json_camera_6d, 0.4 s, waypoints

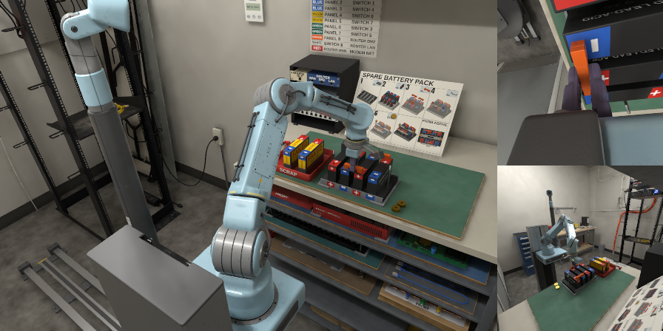R 365 6 1242, 9 84 54, 60 -48 64, 11. Base. Camera 836, -9 -84 -54
{"arm": {"position": [0.365, 0.006, 1.242], "rotation": [-0.798, -0.262, 0.543, 0.596, -0.480, 0.643], "gripper": 0.011}, "base": [0.000, 0.000, 0.000]}

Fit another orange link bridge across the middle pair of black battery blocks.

{"arm": {"position": [0.365, 0.003, 1.240], "rotation": [-0.798, -0.262, 0.543, 0.596, -0.478, 0.645], "gripper": 0.021}, "base": [0.000, 0.000, 0.000]}
